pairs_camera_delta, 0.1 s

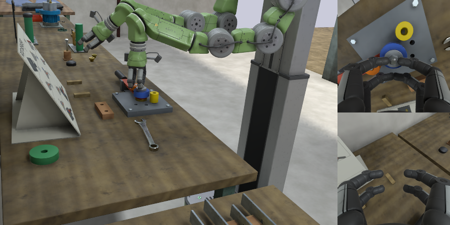R -357 -280 1518, -76 50 41, 24 -37 90, 39, tips 19 -27 130, 18 28 130, -18 27 130, -18 -28 130. L -125 -95 1380, -6 92 40, -9 39 -92, 14, tips 18 14 130, 18 -16 130, -18 -6 129, -18 6 129. Base. Camera 1424, 7 -92 -39

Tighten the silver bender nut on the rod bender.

R: position x=+0 y=+0 z=+0 rotation rx=+0.1 ry=+0.0 rz=+0.1 index index_x=+0 index_y=+0 index_z=+0 middle middle_x=+0 middle_y=+1 middle_z=+0 ring ring_x=+0 ring_y=+0 ring_z=+0 | L: position x=+3 y=-3 z=+6 rotation rx=-1.4 ry=+22.0 rz=+9.6 grip=-14 thumb thumb_x=+0 thumb_y=-6 thumb_z=-3 index index_x=+0 index_y=+12 index_z=-5 middle middle_x=+0 middle_y=+9 middle_z=-5 ring ring_x=+0 ring_y=-8 ring_z=-5 | base forward=+0 left=+0 turn_left=+0.0
